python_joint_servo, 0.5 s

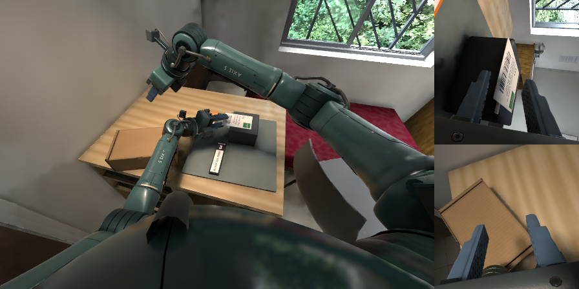R joints 74 13 -64 80 -113 66 4, 584 75 251, 37 56 -74, 83 -56 0, 44. L joints 33 -12 -18 60 -116 50 8, 583 -139 96, 36 -89 -27, -11 -33 94, 37. Torso joints 397. Base. Head -12 50. Camera 105 -16 541, 63 -13 -77, -21 -98 0
right.servo_j([1.294, 0.225, -1.115, 1.392, -1.968, 1.157, 0.068])
right.gripper.move(0.044)
left.servo_j([0.567, -0.217, -0.311, 1.051, -2.022, 0.876, 0.134])
left.gripper.move(0.037)
torso.move(0.397)
base.move(0.000, 0.000, 0.000)
head.move(-0.208, 0.874)

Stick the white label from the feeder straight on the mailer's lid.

right.gripper.move(0.031)
left.gripper.move(0.024)
